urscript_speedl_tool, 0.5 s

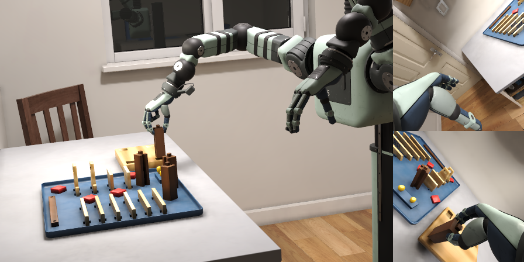R -148 432 1972, 0 100 -2, -97 -1 -23, 22, tips 13 21 104, 20 56 106, 5 56 105, -9 36 47. L 212 287 1282, 0 100 0, 91 0 41, 81, tips 13 10 103, 18 -89 104, 3 -89 105, -11 -90 102. Base. Camera 554, -1 22 98, 100 7 0

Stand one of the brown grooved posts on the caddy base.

speedl(in_tool([0.000, 0.002, 0.016, 0.00, 0.00, 0.00]), a=5) # right
rq_move(232) # right
set_thumb([0.000, 0.000, 0.000]) # right
set_index([0.000, 0.000, 0.000]) # right
set_middle([0.000, 0.000, 0.000]) # right
set_ring([0.000, 0.000, 0.000]) # right
speedl(in_tool([0.000, 0.000, 0.000, 0.00, 0.00, 0.00]), a=5) # left
rq_move(0) # left
set_thumb([0.000, 0.000, 0.000]) # left
set_index([0.000, 0.000, 0.000]) # left
set_middle([0.000, 0.000, 0.000]) # left
set_ring([0.000, 0.000, 0.000]) # left
set_base([0.000, 0.000, 0.000])
